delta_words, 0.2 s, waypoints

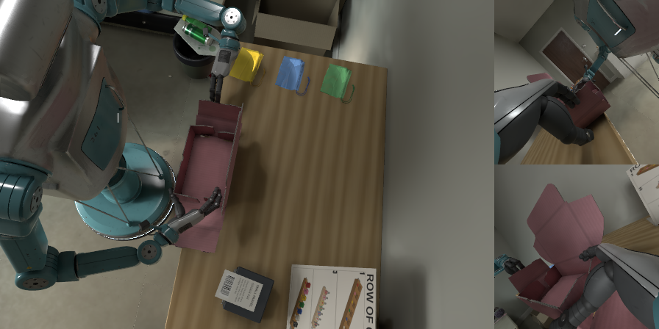R -73 1059 257, 8 21 97, 99 -16 -5, 96, tips 15 -26 115, 22 115 119, 9 118 118. L -15 1019 565, -8 86 -50, 16 50 85, 59, tips 15 -10 124, 22 -83 125, 4 -85 125. Base. Camera 1919, 8 95 30, 100 -8 0

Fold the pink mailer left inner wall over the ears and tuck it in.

R right 1 down 4 away 1 tipaway 1 tipleft 1t500500500i500500500m494499501 L left 7 up 4 near 30 tipnear 2 tipleft 1 close 1t500500500i500500500m500501500 B500500500
